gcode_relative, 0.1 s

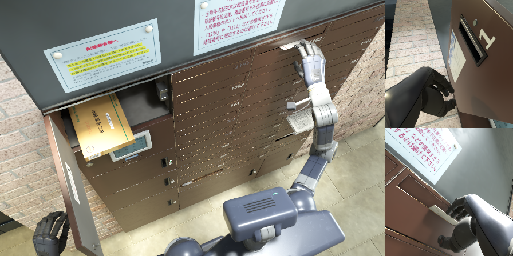R 504 -395 1457, 91 -19 -37, 36 -8 93, 50, tips 15 14 124, 21 79 125, 4 79 125, -12 80 121, -28 82 110. L 312 499 1321, 79 -57 -24, -31 -4 -95, 11, tips 15 -34 124, 21 -60 125, 4 -60 125, -12 -61 122, -28 -63 109. Camera -76 269 2338, 45 -21 -87, -40 -92 2

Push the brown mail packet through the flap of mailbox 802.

T1 G91 G1 X6.9 Y-0.1 Z-2.7
T2 G91 G1 X0.0 Y0.0 Z0.0 A0.0 B0.0 C0.0 S11.5
